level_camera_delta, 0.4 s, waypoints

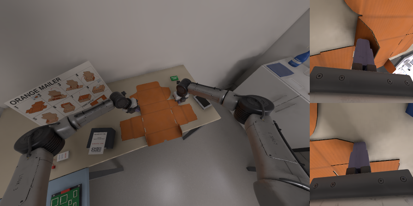R 180 666 402, 0 100 0, 96 -1 28, 0. L -117 628 315, 46 88 13, 84 -48 25, 0. Base. Head -9 60. Camera 678, 0 87 50, 100 0 0

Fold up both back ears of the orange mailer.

R497502498500500501501 L535515510494500522500 B500500500
